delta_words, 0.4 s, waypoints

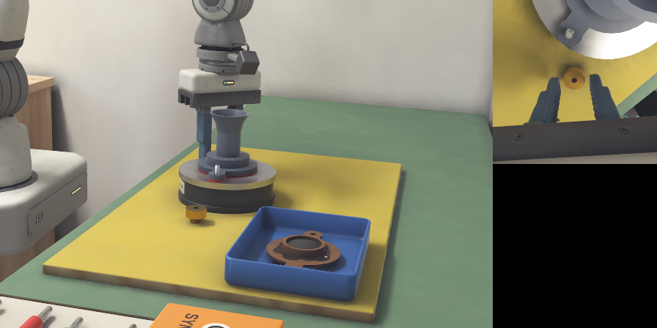R -30 276 1057, 0 100 0, -86 0 -51, 33. Camera 325, 1 27 96, 100 -4 0

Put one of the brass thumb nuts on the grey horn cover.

R down 16 tipaway 0
